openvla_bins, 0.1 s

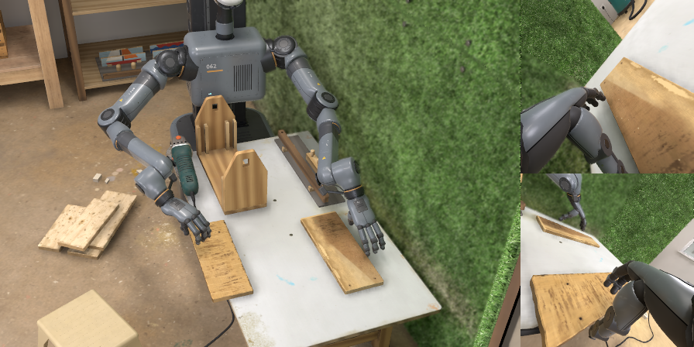R -199 188 2033, 28 84 46, 77 9 -64, 67, tips 17 -1 124, 27 85 124, 6 81 125, -16 80 121. L 319 201 2051, 17 76 63, -33 -56 76, 96, tips 17 26 116, 30 -119 116, 6 -120 117, -19 -120 113. Base. Camera 1711, 1 -81 -59

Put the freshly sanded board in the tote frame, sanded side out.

126 129 127 134 140 129 128 128 130 128 128 125 128 128 128 128 128 128 128 128 128 128 128 128 128 255 128 128 128 128 128 128 128 128 128 128 128 128 128 128 128
